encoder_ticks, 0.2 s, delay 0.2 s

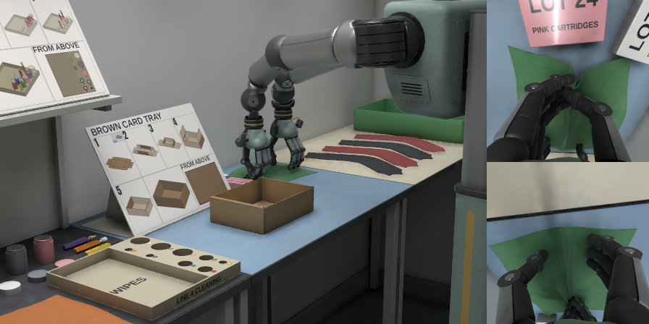R joints 85 -11 -144 27 -54 43 -45, 687 -77 24, -2 0 -100, -99 -17 2, 61, tips 0 -41 145, 23 39 147, 0 38 147, -23 38 147. L joints 84 -2 -118 37 -68 18 -36, 659 81 20, -2 0 -100, 98 17 -2, 0, tips 0 1 142, 23 0 144, 0 -11 148, -23 -1 144. Torso joints 758. Base. Camera -1010 1658 646, 71 -65 -25, -68 -74 -1
3017,1927,410,2360,1429,2537,1533,61,0,-41,145,23,39,147,0,38,147,-23,38,147,3004,2031,710,2474,1270,2253,1634,0,0,1,142,23,0,144,0,-11,148,-23,-1,144,758,0,0,2048

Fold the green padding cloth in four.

3077,1960,482,2434,1369,2492,1506,62,0,-41,145,23,39,147,0,39,147,-23,38,147,3048,2060,739,2539,1235,2243,1651,0,0,-5,140,23,1,143,0,0,144,-23,1,143,722,0,0,2048
